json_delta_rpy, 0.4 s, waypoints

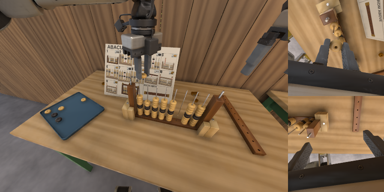R 370 -330 286, 0 0 -100, 0 -100 0, 110. L 430 11 239, 0 1 -100, 67 -74 0, 26. Base. Head 1 41. Camera 124 1 402, 76 2 -66, 2 -100 0

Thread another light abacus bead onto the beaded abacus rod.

{"right": {"position": {"x": 0.0, "y": 0.2, "z": -0.1}}, "left": {"position": {"x": -5.0, "y": -18.8, "z": -8.1}, "rotation": {"roll": -0.2, "pitch": 0.0, "yaw": 0.1}, "grip": 0.16}, "base": {"forward": -0.1, "left": 0.0, "turn_left": 0.0}}
